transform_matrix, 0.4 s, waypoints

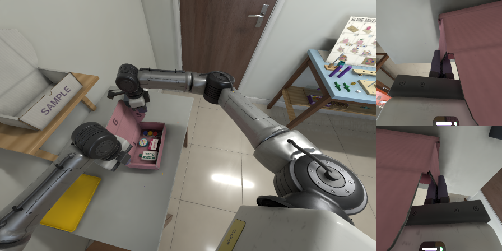R 611 -190 172, 2 1 -100, 81 -58 1, 2. L 473 4 172, 2 1 -100, 29 -96 0, 2. Base. Camera 205 -51 636, 34 -39 -85, -75 -66 0
right matrix: 0.584 0.811 0.019 0.611 0.811 -0.585 0.013 -0.190 0.021 0.008 -1.000 0.172; gripper: 0.002
left matrix: 0.958 0.286 0.016 0.473 0.286 -0.958 0.009 0.004 0.018 -0.004 -1.000 0.172; gripper: 0.002
base: 0.000 0.000 0.000

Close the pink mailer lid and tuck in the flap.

right matrix: 0.753 0.656 0.041 0.605 0.655 -0.755 0.035 -0.177 0.054 0.000 -0.999 0.170; gripper: 0.000
left matrix: 0.832 0.553 0.042 0.478 0.552 -0.833 0.028 -0.010 0.051 0.000 -0.999 0.170; gripper: 0.000
